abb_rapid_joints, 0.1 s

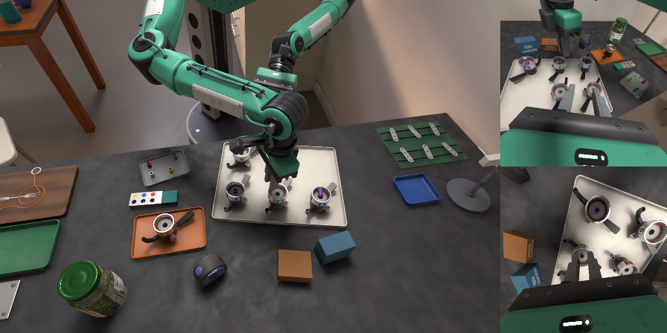R joints 66 51 -58 63 67 -96 -59, 688 -536 104, -2 -6 -100, -91 41 -1, 16. L joints 69 -14 -87 72 -137 34 30, 552 -400 150, 31 -81 -50, -93 -37 1, 34. Torso joints 584. Camera 902 -853 655, -41 46 -79, 74 67 0
T_ROB_R: MoveAbsJ [66.2,50.5,-58.2,62.5,67.3,-95.7,-59.1], vmax, fine, tool0;
T_ROB_R: g_MoveTo 16.0;
T_ROB_L: MoveAbsJ [69.4,-13.5,-87.4,71.9,-136.7,34.2,29.8], vmax, fine, tool0;
T_ROB_L: g_MoveTo 34.4;
Set_torso [583.9];

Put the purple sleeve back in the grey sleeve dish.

T_ROB_R: MoveAbsJ [68.1,47.4,-59.7,59.9,65.7,-95.2,-67.9], vmax, fine, tool0;
